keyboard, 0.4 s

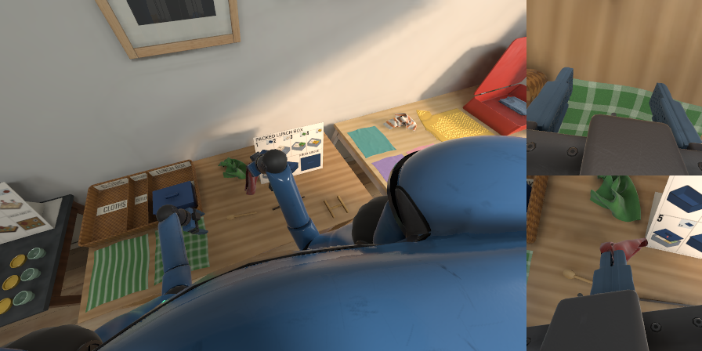R -41 606 415, -33 81 48, 78 -5 63, 2. L -303 874 254, 32 94 12, 34 0 -94, 85. Base. Camera 1726, 0 85 52, 100 0 0

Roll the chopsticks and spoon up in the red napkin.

R> x1
